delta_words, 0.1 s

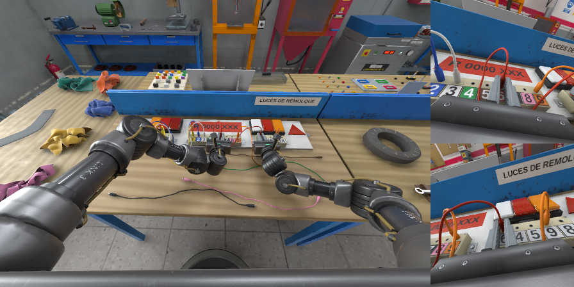R 228 560 543, -2 21 98, 100 0 2, 10. L 29 560 547, 13 21 97, 99 0 -14, 10. Base. Head 0 49. Camera 620, 0 75 66, 100 0 0

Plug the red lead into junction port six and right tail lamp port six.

R up 3 near 1 tipaway 0 open 15 L down 1 open 15 B500500500
